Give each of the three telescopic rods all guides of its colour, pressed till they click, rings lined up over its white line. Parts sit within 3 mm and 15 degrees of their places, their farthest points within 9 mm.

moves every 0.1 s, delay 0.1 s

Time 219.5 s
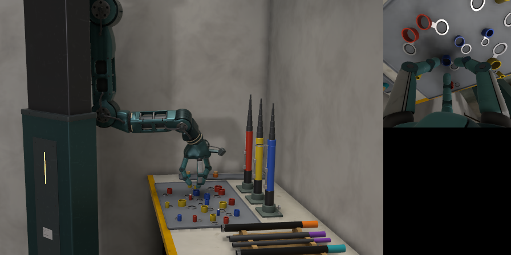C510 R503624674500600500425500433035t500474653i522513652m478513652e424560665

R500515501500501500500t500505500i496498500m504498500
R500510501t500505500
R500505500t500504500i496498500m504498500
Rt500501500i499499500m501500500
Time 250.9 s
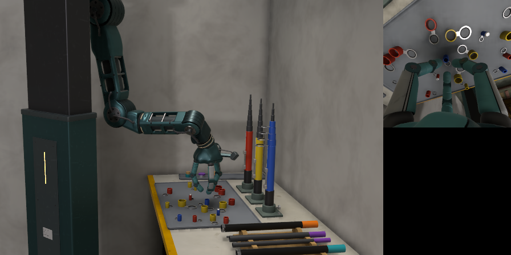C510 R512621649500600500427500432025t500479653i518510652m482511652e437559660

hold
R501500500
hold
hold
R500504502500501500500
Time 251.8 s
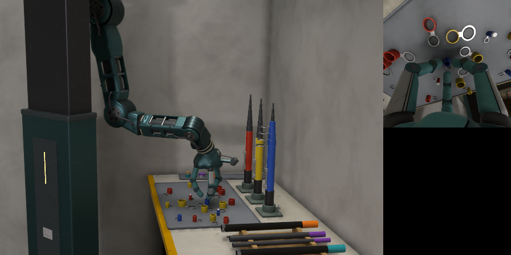C510 R512627649500600500426500433025t500479653i518510652m482511652e438559660

R500510500m504498500
R500505500i496498500m504497500
Rt500503498i496498498m504498498
Rt500501500i499499500m502499500
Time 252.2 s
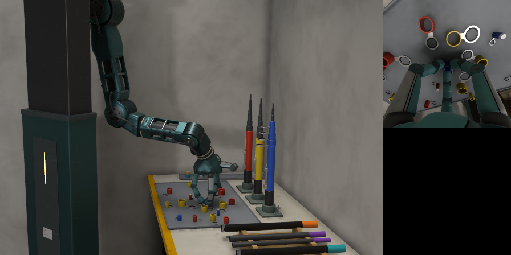C510 R512631650500600500426500433015t500485653i514508652m486508653e438559660

Rt500503499i497499499m503498499
R500499500t500506498i494496497m507496497
R500493500t500509496i489494494m511494494
R500484500
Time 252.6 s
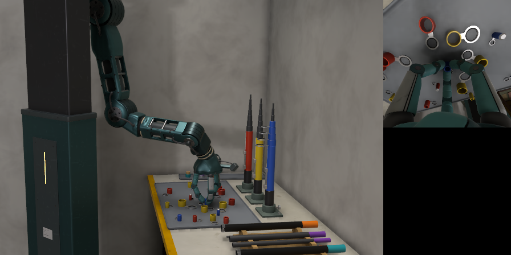C510 R512630650500600500426500433012t500487652i513507652m487507652e438559660

R504469498
R509455496500499499500
R517444494500498498500
R522438492500497497500i491495495
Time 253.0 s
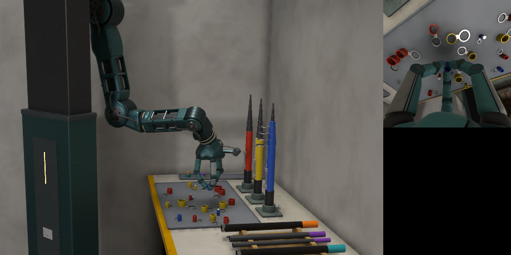C510 R515615648502600500426501432011t500487652i512507651m488507652e438559660

R526436490500497497500
R527437489500497497500
R527437489499496497500
R528438489499496498500
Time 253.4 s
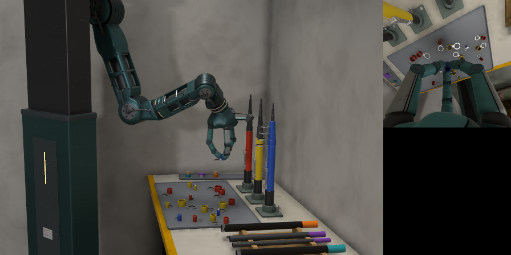C510 R526587644507600499430504429011t500487652i512507651m488507652e451556655

R530439489500496499500
R531439488500496500500
R532441488500497502500
R534443488500497503500
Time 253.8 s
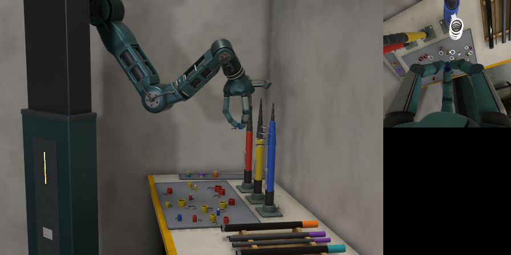C510 R539560639508600499434505425011t500487652i512507651m488507652e471545647

R536447489501495504500
R536453490501495504500
R535469492500495503500
R531485494499495502500
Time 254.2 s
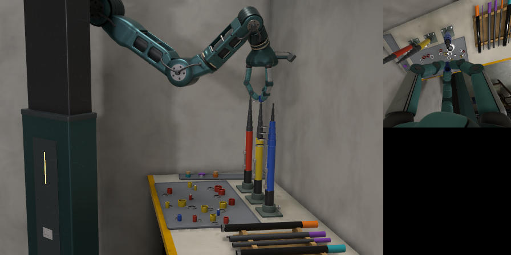C510 R555538634502600500439502421011t500487652i512507651m488507652e491523640

R520499497499497501500
R509507499500499500500
R502508500
R500504500
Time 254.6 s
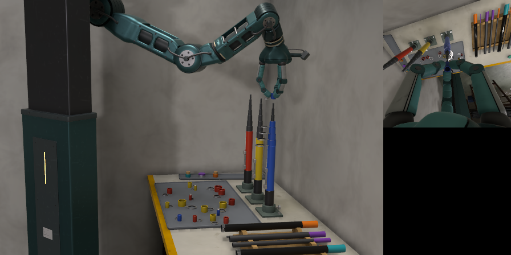C510 R562538633500600500442500418011t500487652i512507651m488507652e498512639

hold
R500501500
hold
hold
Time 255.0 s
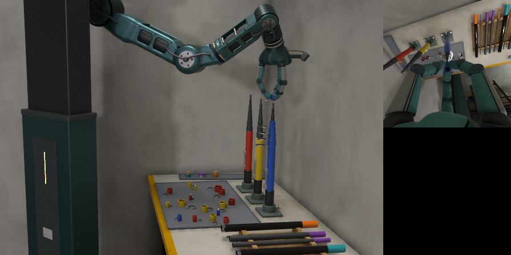C510 R562539633500600500442500419011t500487652i512507651m488507652e497512639

R500504500t500507497i492496497m508496496
R500510500t500505498i494497498m506497497
R499519500t500504498i496498498m505498497
R499525500t500503498m504498498
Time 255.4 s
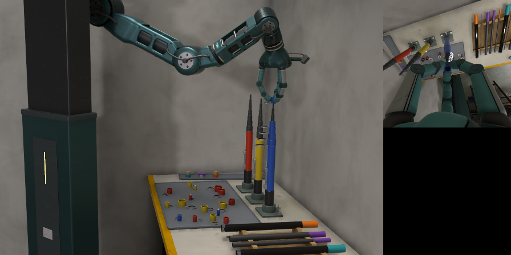C510 R562542633500600500442500418011t500487652i512507652m488507652e497513639

R500524500i497499498m504499498
R500519500t500502499m503499499
R500515501i498499499m503499499
R500513501t500501499m502500499
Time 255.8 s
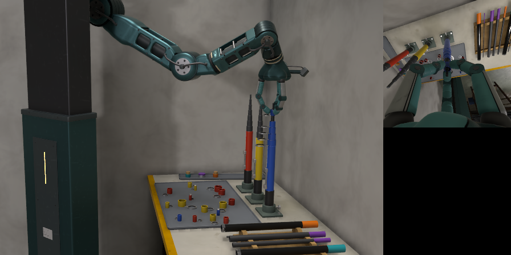C510 R562552633500600500442500419012t500486652i513507652m487507652e494518640

R500509500t500501500i499500500m501500500
R500504500t500500499i501500500m499500500
Rt500499500i501501500
R500498500t500498500i502501500m498501500
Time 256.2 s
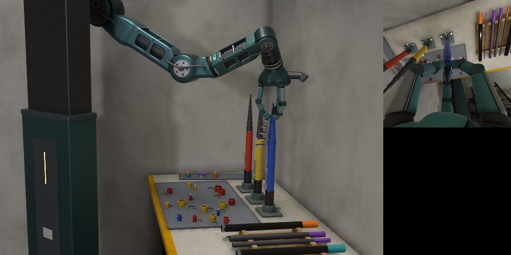C510 R562555633500600500442500419014t500486652i514508652m486508652e493519640

R500493500t500497500i502501500m498501500
R500488500t500497500i503502500m497502500
R500490500t500496500
R500494500t500502500i498499500m502499500
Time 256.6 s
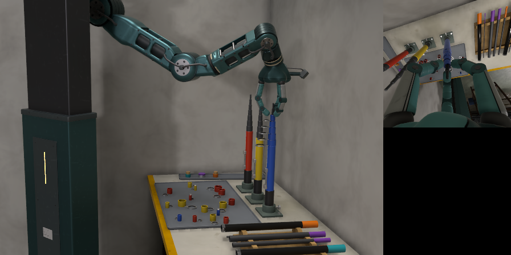C510 R562552633500600500442500418019t500482652i516509652m484509652e494519640

R500497500t500504500m504498500
R500497500
Rt500504500i497498500m504498500
Rt500504500i497498500m504498500
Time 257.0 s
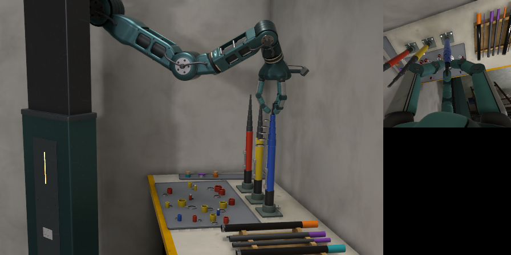C510 R562550633500600500442500419014t500486652i514508652m487508652e495518640

Ri497498500m504498500
Rt500504500i496498500m504498500
Rt500504500i496498500m504497500
Rt500499500i496498500m500500499
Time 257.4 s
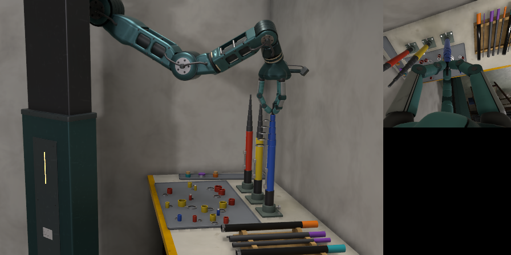C510 R562550633500600500442500419006t500489652i510506652m490506653e495518640

R500501500t500501500i499499500m502499499
R500504500t500502498i498499498m504498497
R500507500t500503499m504497498
R500509500
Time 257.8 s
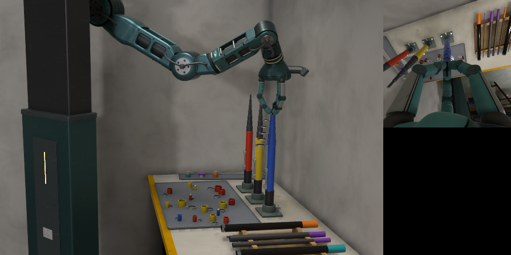C510 R562551633500600500442500419005t500489652i509505652m490506652e494518640

R500512500
R500516500m503498499
R500520500m502498500
R501522500
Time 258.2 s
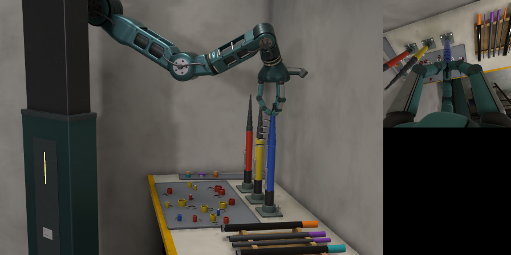C510 R562552633502600500442501419004t500490652i510506651m491505651e494518640

R501523500
hold
hold
R501503500t500505498i494497498m506496498
R500484500
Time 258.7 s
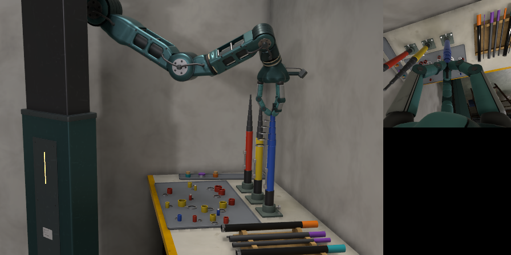C510 R562552633502600500442501418005t500489652i510506651m491505651e494519640

R492469500501502502500t500502499i498499499m502499499
R479464500502504501500t500499500i500500499m499500499
R459489496502511502500t500498500i502501499m497502499
R448519491502518502500t500495500i504502500m495503500
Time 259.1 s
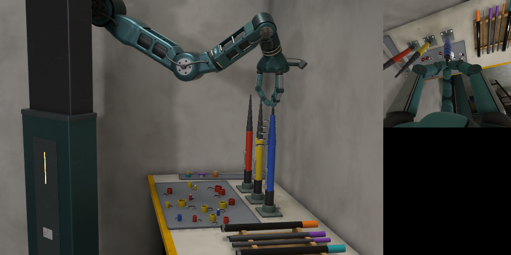C510 R559543633499600501440500420002t500490652i509505651m493504651e494518639

R448540487501522502500t500492500i507504501m492504501
R452549484501523502500m493504502
R454553483500524502500i504502501
R454553483499525501500
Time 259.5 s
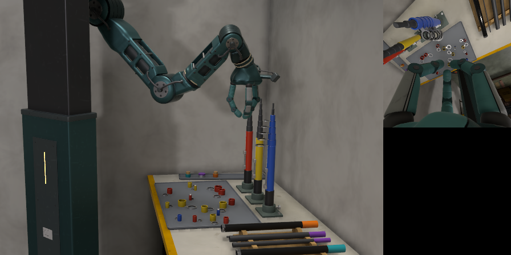C510 R536557628498600504419501442017t500482652i515509651m486508651e476538639

R453553484499526500500
R454554483499526500500
R456554483499525500500
R457555484498524500500
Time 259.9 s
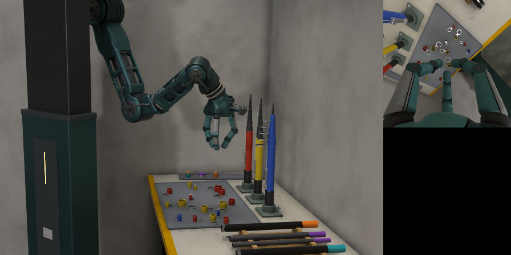C510 R516580620499600504403500477020t500481652i516509652m484509652e452554647

R458556484498523500500
R459556485498522500500
R464552488497519501500
R472546491497514501500
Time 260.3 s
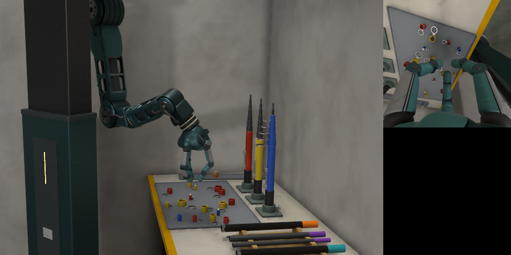C510 R498604613501600503401500513021t500481652i516509652m484509652e433560658

R484535494498508500500
R494525498
R499515500
R500508500
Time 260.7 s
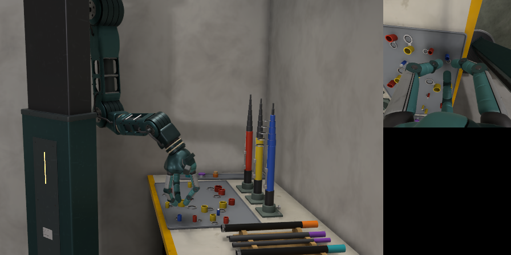C510 R490620611500600500404500527021t500481652i516509652m484509652e427560663

R500503500500500500500
hold
hold
R501503500500501500500
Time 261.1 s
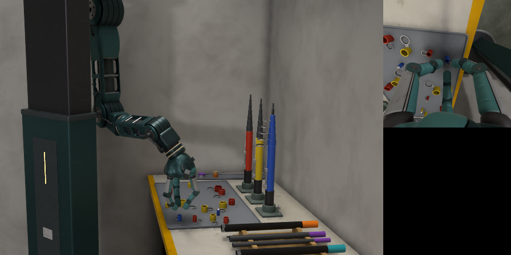C510 R490622611500600500404500527021t500481652i516509652m484509652e427560663

R501508500500502500500
R500514500500502500500
R500518500t500503500i499499500m502499500
R500515500t500505500i497498500m504498500
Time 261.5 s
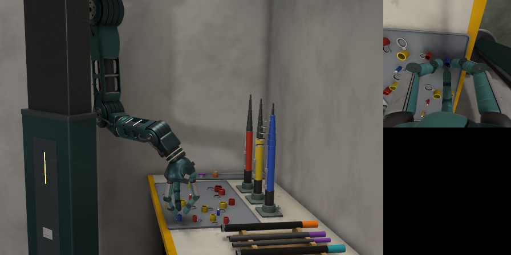C510 R490627611500600500404500529021t500481652i516509652m484509652e427560662

R500510500
R500505500t500504500i497498500m504498500
Rt500501500i499500500m502499500
Rt500504498i495497498m506497497
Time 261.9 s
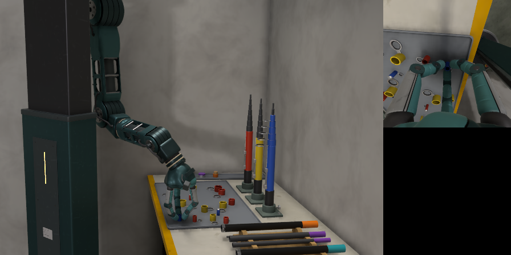C510 R490631611500600500404500529012t500487652i513508652m488507652e428560662

Rt500501500i500500501m501499500
R500499500t500504498i496498498m505497497
R500493500t500506497i492496496m508495496
R501485500t500507497i490494495m510495495
